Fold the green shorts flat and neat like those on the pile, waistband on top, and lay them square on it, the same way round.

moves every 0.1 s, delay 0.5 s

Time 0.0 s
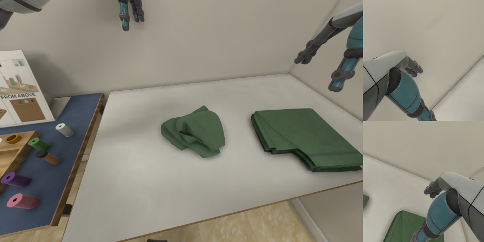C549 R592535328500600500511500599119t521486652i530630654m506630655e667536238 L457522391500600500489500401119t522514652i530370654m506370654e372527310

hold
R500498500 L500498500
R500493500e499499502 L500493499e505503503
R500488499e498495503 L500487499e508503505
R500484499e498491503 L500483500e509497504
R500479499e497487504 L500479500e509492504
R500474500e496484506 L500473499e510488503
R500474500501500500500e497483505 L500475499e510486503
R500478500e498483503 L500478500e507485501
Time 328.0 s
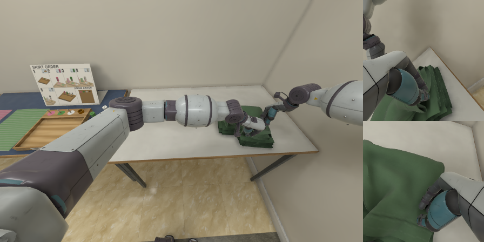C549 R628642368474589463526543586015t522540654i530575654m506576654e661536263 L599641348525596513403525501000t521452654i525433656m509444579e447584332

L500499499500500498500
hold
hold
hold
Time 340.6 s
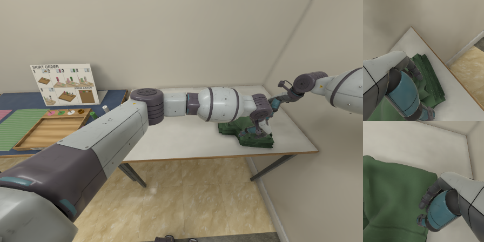C549 R629631374474589463526543586014t522540654i530575655m506575655e660533266 L599643346482597517402481501052t521492653i521392654m509446593e470574333

L504500500
L504500499
L504500499
L504500500
L503500500
L503500500
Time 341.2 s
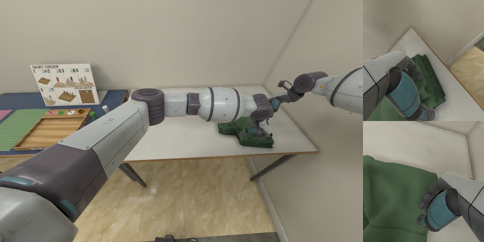C549 R629631374474589463526543586014t522540654i530575655m506575655e660533266 L600643346482597517402481501052t521492653i521392654m509446593e471574333

L504500500
L504500499
L503500499
L503500500
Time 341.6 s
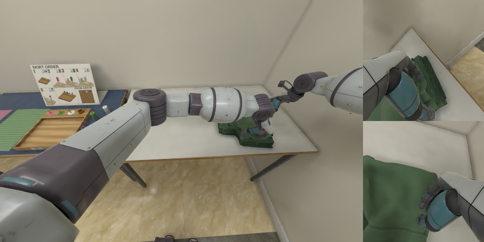C549 R629631374474589463526543586014t522540654i530575655m506575655e660533266 L601643346482597517402481501052t521492653i521392654m509446593e473574333

L502500500
hold
L501500500
hold
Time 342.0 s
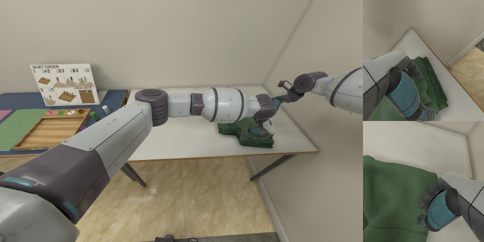C549 R629631374474589463526543586014t522540654i530575655m506575655e659533266 L603643346482597517402481501052t521492653i521392654m509446593e474574332

hold
hold
hold
hold
L501500500
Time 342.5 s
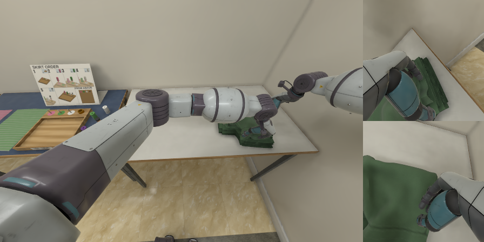C549 R629631374474589463526543586014t522540654i530575655m506575655e660533266 L604643346482597517402481501052t521492653i521392654m509446593e475574332

L503500499
L504500499
L503501500
L503501500
hold
L502499500
hold
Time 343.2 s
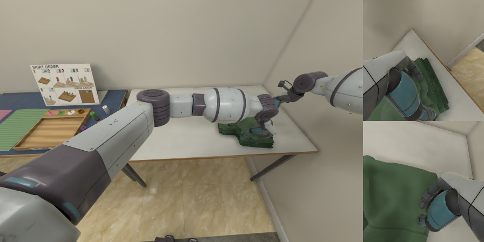C549 R629631374474589463526543586014t522540654i530575655m506575655e660533266 L605643346482597517402481501052t521492653i521392654m509446593e476574332

hold
hold
R500498501 L500498499
R500496503 L500495499
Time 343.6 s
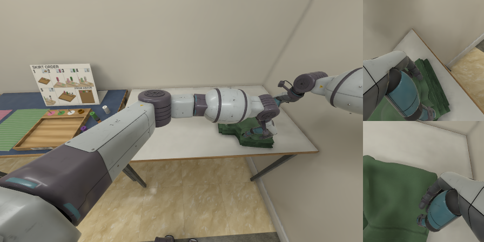C549 R629631374474589463526544586014t522540654i530575655m506575655e660533266 L606643346482597517402481501052t521492653i521392654m509446593e477574331

R500493505 L500490497
R500490507 L499486496
R501487509501499498500 L495483494500498499500e492491505
R503487511503498497500 L491483492499496497500e484493507
R504488511504498497500 L486486491499495496500
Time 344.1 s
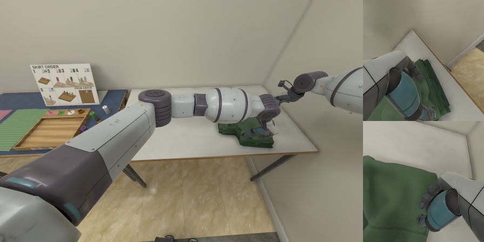C549 R629630375474589463526543586014t522540654i530575655m506575655e659532266 L606642345482597517402481501052t521492653i521392654m509446593e477574332

R505490511504498496500 L482489491499495496500
R506491510504498496500 L481490492499495496500
R506492509504498497500 L480492493498495496500
R505493508504498497500e499494501 L479494493498495496500
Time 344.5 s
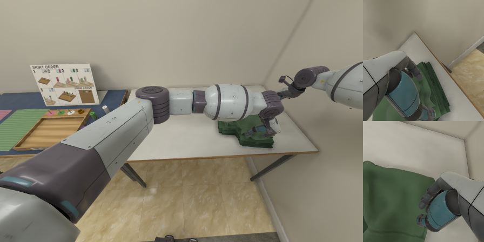C549 R630625379477590464526541588014t522540654i530575655m506575655e658531267 L604635343484597517401484498052t521492653i521392654m509446593e473571334

R505492508504498497500 L478494494499495496500
R504492508503498497500 L478494494499494496500
R504494507502499498500 L478495495499493496500
R504493508502499499500 L478495496500493496500
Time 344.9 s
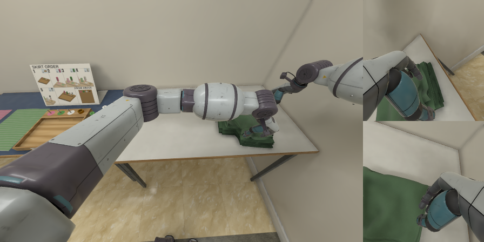C549 R633621383482593469525535590014t522540654i530575655m506575655e658529268 L596630339489598514401490491052t521492653i521392654m509446593e462572335

R505493507502499499500 L478495496500494497500e473503499
R504494506502499499500 L478495496499494497500e474503499
R504494505502499499500 L477495497499493496500e473505497
R504494505502499498500 L477497497499493496500
